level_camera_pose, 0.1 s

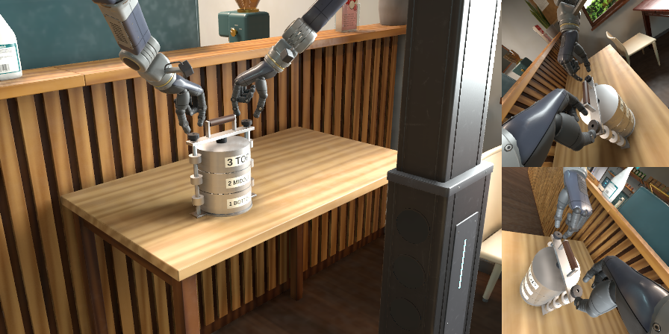R -18 337 1357, -12 99 2, -99 -12 6, 20, tips 16 23 125, 15 71 126, 7 44 74, -10 40 66, -22 39 59. L -148 337 1240, 7 99 10, -58 12 -81, 19, tips 15 -23 124, 15 -70 126, 6 -43 74, -10 -40 66, -22 -39 60. Base. Camera 579, -1 34 94, 100 2 0
R495584589488599502401488506020t500500500i500500500m500500500r500500500l500500500 L463584560507599510442512419019t500500500i500500500m500500500r500500500l500500500 B500500500

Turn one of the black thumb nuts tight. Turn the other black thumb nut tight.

R495584589489599496407488464019i500499500l501501499 L463584560503599512481512403019r500500499l500500499
